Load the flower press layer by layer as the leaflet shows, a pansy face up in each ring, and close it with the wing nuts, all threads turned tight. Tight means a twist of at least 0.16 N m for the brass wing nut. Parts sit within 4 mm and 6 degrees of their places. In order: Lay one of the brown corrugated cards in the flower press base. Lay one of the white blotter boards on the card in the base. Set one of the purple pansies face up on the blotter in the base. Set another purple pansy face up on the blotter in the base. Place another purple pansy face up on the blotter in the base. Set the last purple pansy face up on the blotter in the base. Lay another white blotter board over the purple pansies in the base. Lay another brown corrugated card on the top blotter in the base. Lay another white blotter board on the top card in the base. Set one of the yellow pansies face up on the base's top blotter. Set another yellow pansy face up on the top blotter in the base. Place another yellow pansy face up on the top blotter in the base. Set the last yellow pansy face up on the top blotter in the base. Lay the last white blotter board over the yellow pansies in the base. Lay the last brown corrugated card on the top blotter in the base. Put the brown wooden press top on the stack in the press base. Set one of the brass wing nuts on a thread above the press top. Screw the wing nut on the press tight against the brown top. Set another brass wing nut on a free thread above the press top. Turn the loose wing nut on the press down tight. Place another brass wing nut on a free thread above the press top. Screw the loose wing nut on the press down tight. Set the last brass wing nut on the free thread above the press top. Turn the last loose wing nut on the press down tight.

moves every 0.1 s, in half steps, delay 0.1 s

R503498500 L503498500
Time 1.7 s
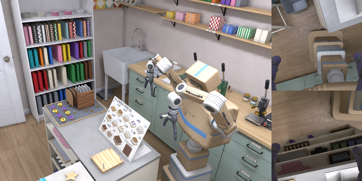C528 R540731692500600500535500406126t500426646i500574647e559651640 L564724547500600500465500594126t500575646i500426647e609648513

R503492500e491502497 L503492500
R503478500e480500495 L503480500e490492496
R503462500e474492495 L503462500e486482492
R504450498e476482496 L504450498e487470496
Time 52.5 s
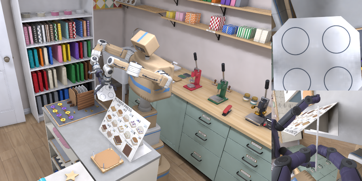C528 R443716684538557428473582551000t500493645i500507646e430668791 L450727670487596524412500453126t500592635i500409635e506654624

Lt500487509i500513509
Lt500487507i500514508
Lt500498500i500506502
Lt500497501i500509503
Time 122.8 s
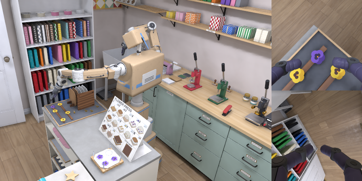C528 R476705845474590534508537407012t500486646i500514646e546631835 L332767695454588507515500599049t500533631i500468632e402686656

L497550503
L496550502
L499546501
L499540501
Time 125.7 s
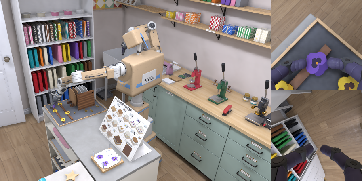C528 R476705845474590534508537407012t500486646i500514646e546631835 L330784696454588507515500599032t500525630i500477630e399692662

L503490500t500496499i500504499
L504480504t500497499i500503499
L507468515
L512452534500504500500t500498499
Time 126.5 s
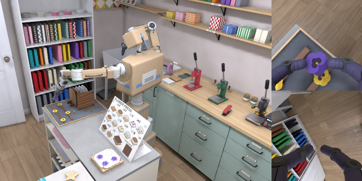C528 R476705845474590534508537407012t500486646i500514646e546631835 L333769709454588509519500598032t500525630i500476631e399687663

L529414600499510499500i500505498e487456560
L530414598500510500500t500496498i500506498e487456568
L530412598500510500500e492456572
L529420589500508500500e496456574
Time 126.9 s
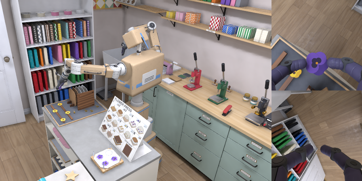C528 R476705845474590534508537407012t500486646i500514646e546631835 L339751730454588513526500596032t500525630i500476631e397678674

L526430580500506500500i500507497e500462569
L520446560500506500500t500497499i500505498
L515464539t500498499i500503499
L510478521500502500500
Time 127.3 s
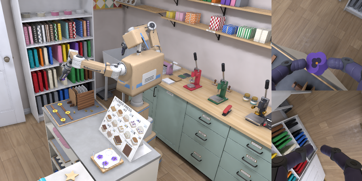C528 R476705845474590534508537407012t500486646i500514646e546631835 L344738746455588515531500595032t500525630i500476631e397669687

hold
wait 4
L503498500
hold
hold
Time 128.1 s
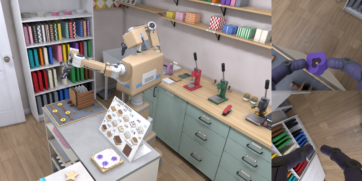C528 R476705845474590534508537407012t500486646i500514646e546631835 L344737747455588515532500595032t500525630i500476631e397669688

hold
B500500502
B498499512
B494497526
B491496539
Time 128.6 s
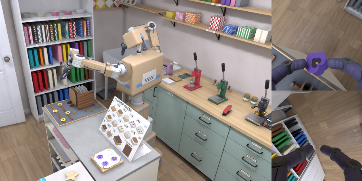C528 R475705844474591533509537407012t500486646i500514646e545631835 L344737745455588514530500595032t500525630i500476631e398669687

B489495550
B487494561
B486493568
B484492575
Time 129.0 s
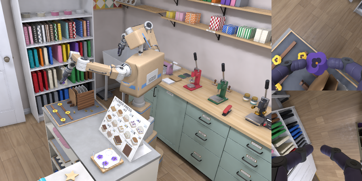C528 R465705835469590530522537410012t500486646i500514646e536631836 L350737719453588508517500599032t500525630i500476631e411669669

B483492578
B483492578
B484492575
R503498503 B486493568
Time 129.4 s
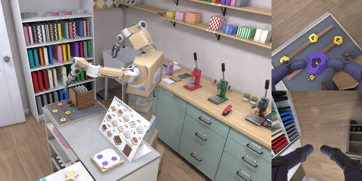C528 R452705819464590522542537417012t500486646i500514646e521631836 L365737679453588497494500600032t500525630i500476631e436669644

B487494560
B489495551
B492496539
B494498526
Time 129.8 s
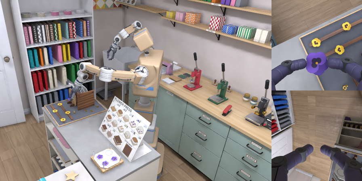C528 R444705804460591515556537426012t500486646i500514646e509631833 L384737651454588489477500597032t500525630i500476631e460669630

B497499512
B500501509
B502504517
B502506530
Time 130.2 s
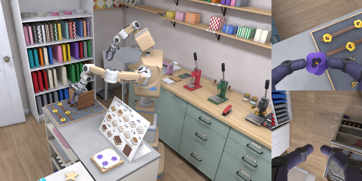C528 R442705799459590513560537429012t500486646i500514646e505631831 L390737643455588486471500596032t500525630i500476631e467669626

B503509543
L506496497500500500500 B504512554
B504514563
B504515570
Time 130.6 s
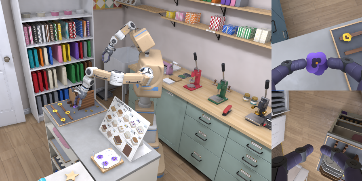C528 R433705784458590508568537437012t500486646i500514646e492631823 L401737622457588481460500592032t500525630i500476631e479669614

B505517577
B505517577
B504517576
B504516572
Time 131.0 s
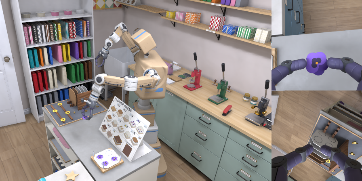C528 R423705753458591499580537453012t500486646i500514646e472631804 L426737588462588472441500581032t500525630i500476631e504669598

B504514567
B504512557
B503510547
B502508535
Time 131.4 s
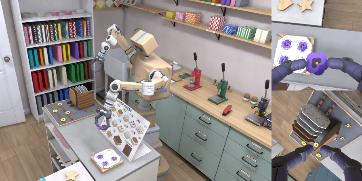C528 R420705721459590490588537471012t500486646i500514646e455631780 L457737561469588465425500566032t500525630i500476631e534669586

B501505522
B501502510
hold
hold
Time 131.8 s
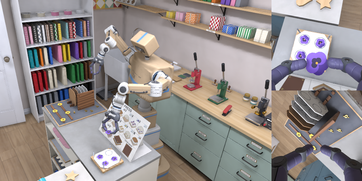C528 R420705713459590487590537476012t500486646i500514646e453631775 L467737555471588463422500562032t500525630i500476631e540669585

hold
Lt500498500i500504498
hold
hold
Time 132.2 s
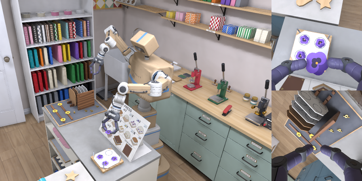C528 R420705713459590487590537476012t500486646i500514646e453631775 L466737555471588463422500562032t500525630i500476631e539669585

hold
L502506504
L503522506
L506546506
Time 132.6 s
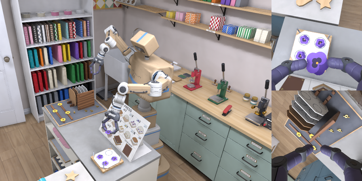C528 R420705713459590487590537476012t500486646i500514646e453631775 L466738555471588463422500562032t500525631i500477630e539669585

L507570507
L509590508
L509600508
L507596507
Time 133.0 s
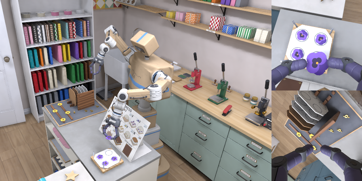C528 R420705713459590487590537476012t500486646i500514646e453631775 L467752556471588463421500562032t500525631i500477630e539676583

L504584504t500497498
L501562501i500505498
L500542500t500496498
L500524500
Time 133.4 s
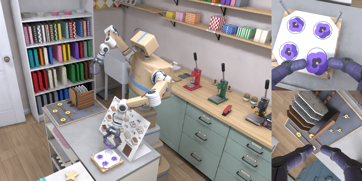C528 R420705713459590487590537476012t500486646i500514646e453631775 L468770556471588463421500562032t500525630i500477630e538686583

L500510500t500498499i500503499
L500502503
hold
hold
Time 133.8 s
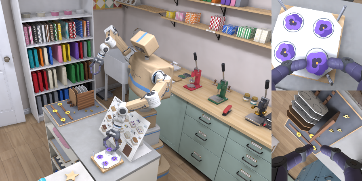C528 R420705713459590487590537476012t500486646i500514646e453631775 L468775556471588463422500562032t500525630i500477630e537688583

hold
hold
L503496503
hold
L503494503
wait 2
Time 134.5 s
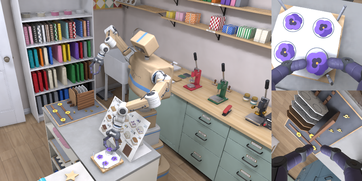C528 R420705713459590487590537476012t500486646i500514646e453631775 L468774556471588463422500562032t500525630i500477630e538688583

hold
L501500501
L500506500
L499512499
L497518497
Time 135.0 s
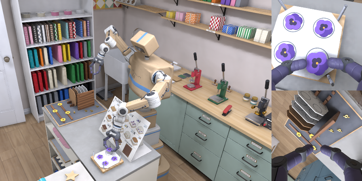C528 R420705713459590487590537476012t500486646i500514646e453631775 L468775555471588463422500562032t500525630i500477630e537688583

L499518499
L499516499
L500508500
L500502503
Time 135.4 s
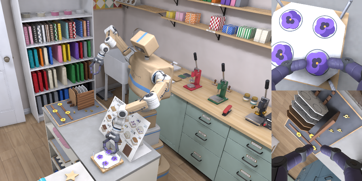C528 R420705713459590487590537476012t500486646i500514646e453631775 L467780554471588463422500562032t500525630i500477630e536691584

hold
hold
hold
R495508509503494497500t500502499i500497499 Lt500499500i500501500
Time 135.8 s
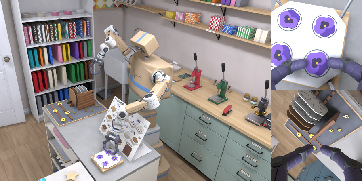C528 R420705713459590487590537476012t500486646i500514646e453631775 L467780554471588463422500562032t500525630i500477630e536691584

R485520516508486494500t500505498i500492497 Lt500499500i500501500
R469538526514472488500t500501500i500498500 Lt500502500i500498500
R455556535519458483500t500503499i500495498 L501492501500502500500t500505500i500495500
R440576545524444478500t500498502i500504502 L501478499501504499500t500508500i500491500
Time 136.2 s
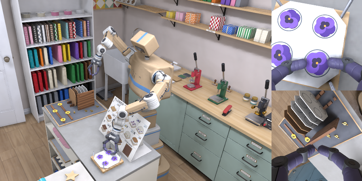C528 R414713718470595490595530497005t500488645i500510645e447636777 L467780554471588463422500563035t500527630i500475631e536691584

R432586551525436474500t500498501 L501458493503506497500
R432586551522434474500e450564480 L500432480506514494500
R437580548518438476500e453568468 L498412468508520491500
R451564539512450481500e465556464 L499408460510524490500
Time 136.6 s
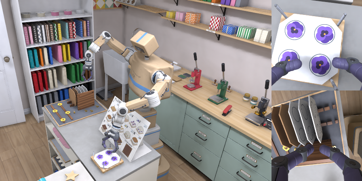C528 R402729727490599496591511539009t500487646i500513647e440645776 L467770551471590468427501568048t500533631i500468631e537687583

R465544528508464486500e477544464 L499414460510524490500
R485522516504480493500e487528473 L501436473508520491500
R496508507501492499500e494516486 L501458484506512494500
Re497510492 L503476494503506497500
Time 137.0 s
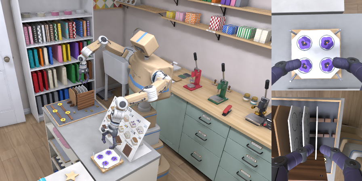C528 R395738732501600500580500559010t500486646i500513647e434654770 L466755543473594479439500579049t500533631i500467631e531678587

R503498503 L503490500
hold
hold
hold
hold
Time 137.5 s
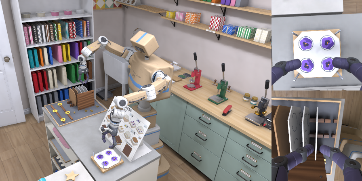C528 R395738732500600500580500559010t500486646i500513647e434655770 L466754543473594480440500580049t500533631i500467631e530677587

hold
R504498501 L504498504
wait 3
Lt500503502i500497503
Lt500518507i500481509
Lt500542507i500455509
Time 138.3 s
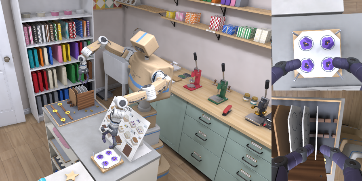C528 R395738731500600500580500559010t500486646i500513647e434655770 L466754543473594480440500580050t500534631i500467631e531677587

Lt500555498i500440498
Lt500546491i500449489
Lt500527490
Lt500513492
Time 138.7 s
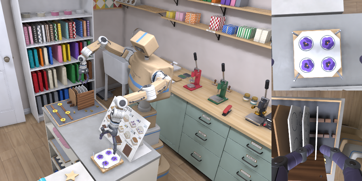C528 R395738731500600500580500559010t500486646i500513647e434655770 L466754543473594480440500580126t500588634i500409636e531677587

Li500496497
hold
R503502503 Lt500502499
R503508503
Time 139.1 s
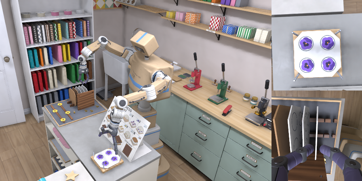C528 R395738731500600500580500559010t500486646i500513647e434655770 L466754543473594480440500580126t500600627i500398629e531677587

R502518504
R502530504
R503536503
R501536501
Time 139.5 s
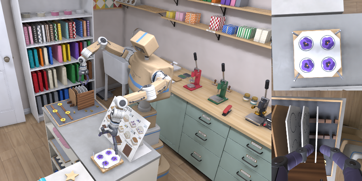C528 R395742731500600500580500559010t500486646i500513647e433657771 L466754543473594480440500580126t500602626i500398629e531677587

R503526503
R503514503e491522495
Re493518496
R502500504
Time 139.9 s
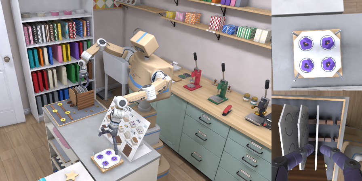C528 R395749731500600500580500559010t500486646i500513647e431662771 L466754543473594480440500580126t500602626i500398629e531677587

hold
hold
hold
Rt500505500i500495500 Lt500495504i500506503
hold
